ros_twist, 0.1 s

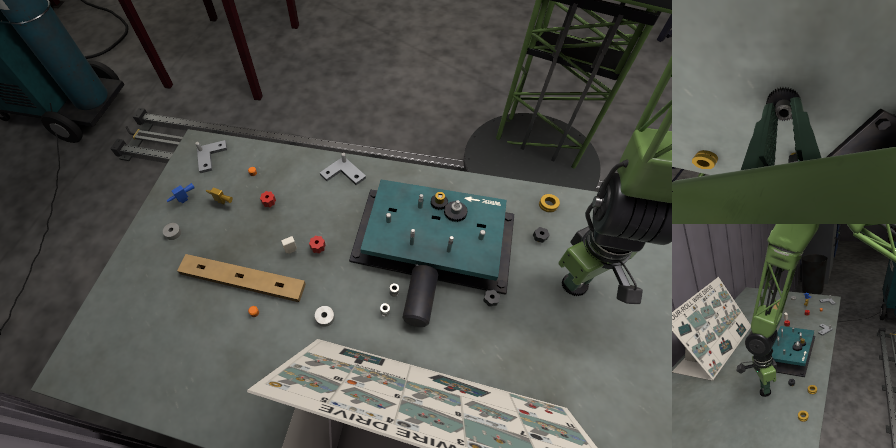R 793 234 860, 0 0 -100, 85 -52 0, 19. Base. Camera 1285 132 1648, -40 -37 -84, -56 82 -10

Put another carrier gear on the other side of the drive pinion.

twist: {linear: {x: 0.006, y: -0.022, z: 0.150}, angular: {x: 0.00, y: 0.00, z: 0.17}}
gripper: {position: 0.009}
cmd_vel: {linear: {x: 0.000, y: 0.000}, angular: {z: 0.00}}
